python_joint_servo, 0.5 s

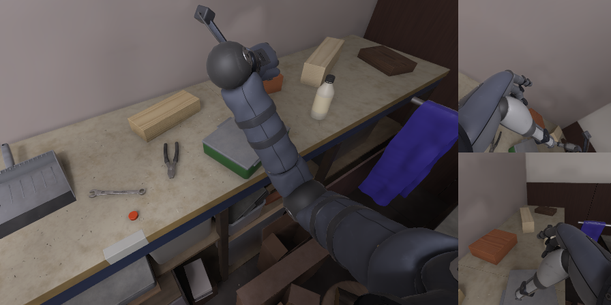R joints 47 9 -21 109 -34 -109 80, 625 -264 1142, 69 -9 -72, 16 -95 28, 72, tips 15 -12 123, 15 106 124, 6 44 74, -10 40 66, -21 39 60. L joints 19 47 10 135 -118 47 -80, 486 202 1273, 35 -93 7, -93 -36 -5, 72, tips 15 12 123, 15 -106 124, 6 -44 75, -10 -40 66, -21 -39 60. Torso joints 699. Camera 126 -28 1417, 65 -24 -72, -34 -94 0
right.servo_j([0.816, 0.161, -0.364, 1.911, -0.598, -1.904, 1.399])
right.gripper.move(0.072)
right.move_thumb(0.015, -0.012, 0.123)
right.move_index(0.015, 0.106, 0.124)
right.move_middle(0.006, 0.044, 0.074)
right.move_ring(-0.010, 0.040, 0.066)
right.move_little(-0.021, 0.039, 0.060)
left.servo_j([0.340, 0.828, 0.176, 2.363, -2.054, 0.813, -1.391])
left.gripper.move(0.072)
left.move_thumb(0.015, 0.012, 0.123)
left.move_index(0.015, -0.106, 0.124)
left.move_middle(0.006, -0.044, 0.075)
left.move_ring(-0.010, -0.040, 0.066)
left.move_little(-0.021, -0.039, 0.060)
torso.move(0.699)

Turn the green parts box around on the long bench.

right.servo_j([0.881, 0.032, -0.454, 1.406, -0.652, -1.905, 1.459])
right.move_index(0.016, 0.106, 0.124)
left.servo_j([0.342, 0.828, 0.175, 2.362, -2.053, 0.813, -1.392])
left.move_index(0.016, -0.106, 0.124)
